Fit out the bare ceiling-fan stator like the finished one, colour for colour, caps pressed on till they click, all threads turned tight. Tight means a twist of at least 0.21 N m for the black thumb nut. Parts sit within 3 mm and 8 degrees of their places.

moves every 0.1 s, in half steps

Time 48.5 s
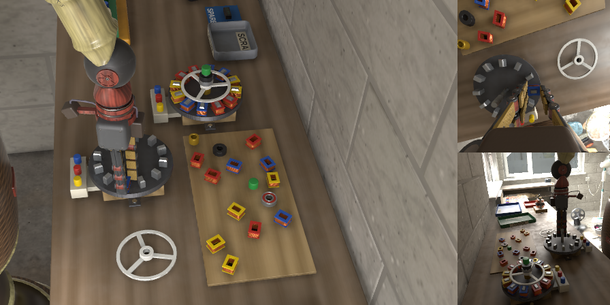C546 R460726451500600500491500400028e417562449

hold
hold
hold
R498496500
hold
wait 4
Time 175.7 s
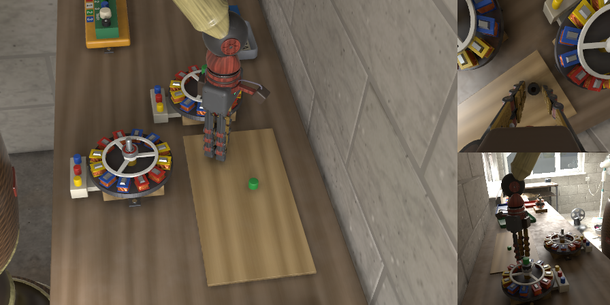C546 R506735486500600500537500593038e442584468

R498502498
hold
hold
hold
hold
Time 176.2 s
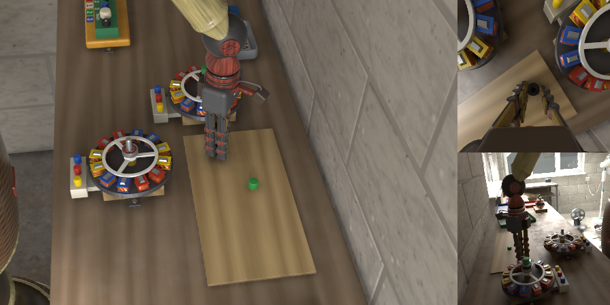C546 R506735485500600500537500593027e442584468

R494478497
R488458495500496500500
R473436487500490500500
R454428479500486500500
R437422471500482500500
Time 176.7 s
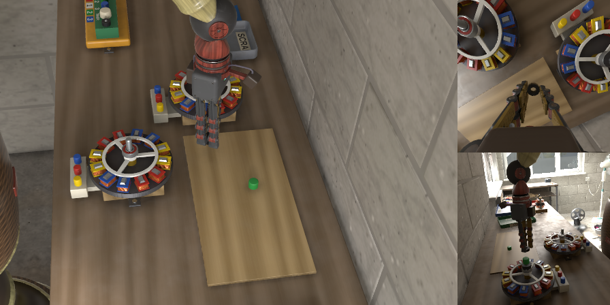C546 R499723483501600500531500595027e435575466

R425424468500480502500
R419432465500480502500
R415438465500480502500
R411448462500480502500
R408456460500478502500
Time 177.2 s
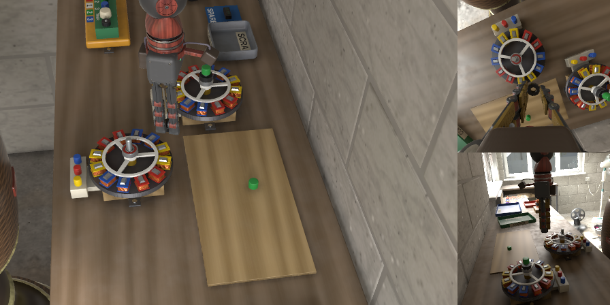C546 R478708475501600500513499599027e414559460

R410472460500480502500
R415488463500484502500
R435504471498488504500
R456512481
R477512490500496502500
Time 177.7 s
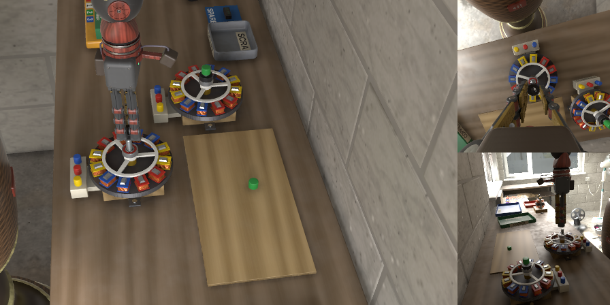C546 R462707468500600500502500600027e402553456

hold
hold
R498496498
hold
hold
hold
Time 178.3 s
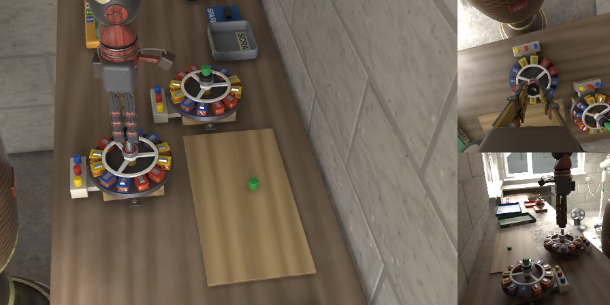C546 R461708468500600500502500600027e402553455

R498504500
R498508500
R498510498
R500508498
R498506498
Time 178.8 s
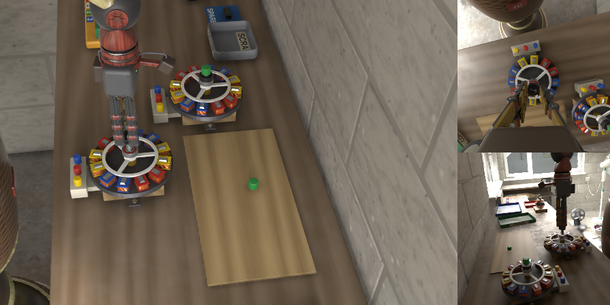C546 R461710468500600500502500600027e404554456

hold
hold
hold
R498510498
R498520498
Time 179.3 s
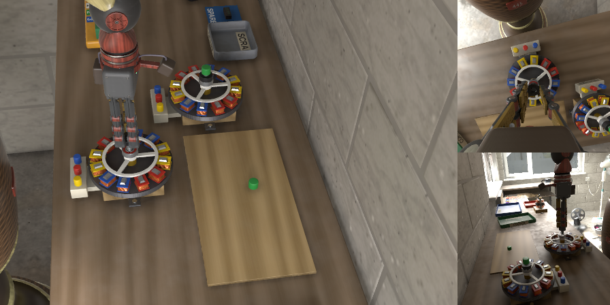C546 R461712468500600500502500600027e405555456

R498522498
R500512498
R498506498
R498502498
R498500498
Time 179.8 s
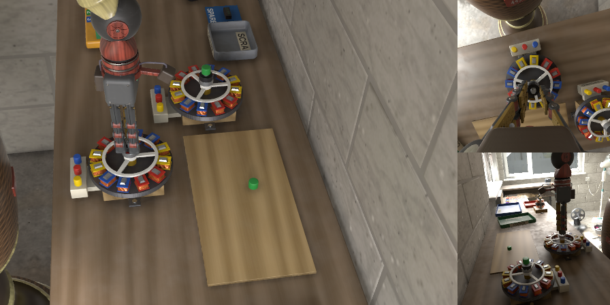C546 R461715468500600500502500600027e408557457

hold
hold
R498498498500524500500
R498498498500552500500
R498498498500584500500
R498498498500606500500
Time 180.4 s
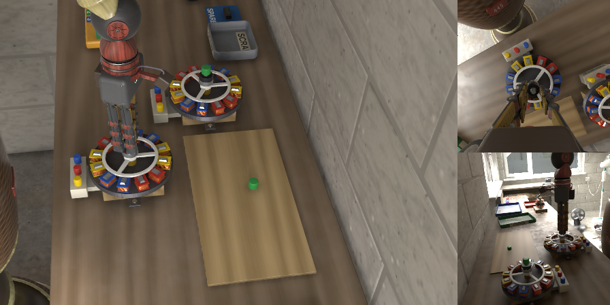C546 R461715468500600500533500594027e408557457

R498498498500618500500
R498498498500622500500
R498498498500622500500
R498498498500622500500
R498496498500622500500
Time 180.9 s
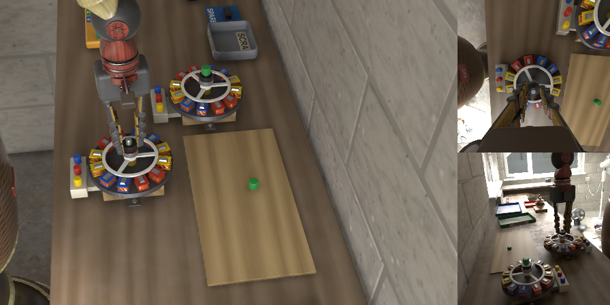C546 R461715468500600500598500518027e408557457

R498496498500622500500
R498496498500622500500
R498496498500622500500
R498498498500622500500
R498498498502624500500
